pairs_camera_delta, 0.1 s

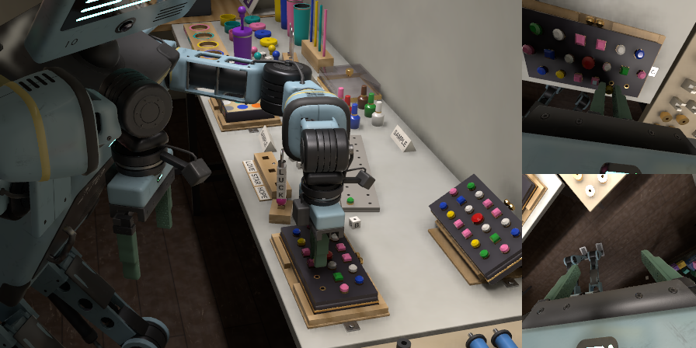R -152 94 980, 0 87 50, -23 48 -84, 110. L 100 142 1253, 0 87 50, 22 49 -84, 14. Base. Camera 827, 0 -87 -50

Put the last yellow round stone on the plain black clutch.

R: position x=+0 y=+0 z=+0 | L: position x=-1 y=+3 z=-5 rotation rx=-0.3 ry=-0.2 rz=-0.3 grip=-13 | base forward=+0 left=+0 turn_left=+0.0
